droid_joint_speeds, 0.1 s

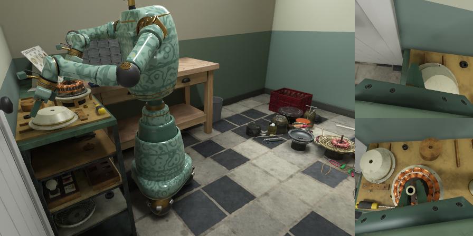R joints 91 31 -91 127 80 -101 -68, 463 -57 975, 54 16 -83, 29 -96 1, 14. L joints 61 43 -54 97 67 -87 -113, 621 254 920, 57 -3 -82, -5 -100 0, 0. Torso joints 310. Base. Camera 502 1223 1237, -43 -80 -42, -87 49 -5

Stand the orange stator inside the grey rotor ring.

[-0.03, -0.04, -0.02, -0.04, -0.02, 0.01, 0.01, 1.00, 0.00, 0.00, 0.00, 0.00, 0.00, 0.00, 0.00, 1.00, 0.000, 0.000, 0.000, 0.00]
